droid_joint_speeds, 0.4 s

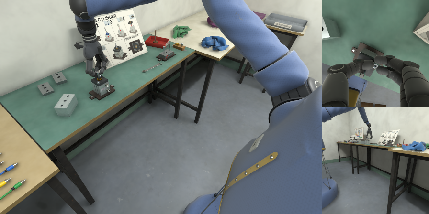R joints 124 14 -134 73 -67 41 -140, 937 -144 900, 1 0 -100, 26 -97 0, 2, tips 0 -14 159, 15 6 159, -15 13 161. Torso joints 444. Base. Camera 276 383 1420, 34 -64 -69, -87 -50 4

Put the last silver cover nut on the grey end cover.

[0.00, 0.01, 0.00, 0.01, 0.00, -0.01, 0.01, 1.00, 0.000, 0.000, 0.000, 0.000, 0.000, 0.000, 0.000, 0.000, 0.000, 0.000, 0.000, 0.000, 0.000]
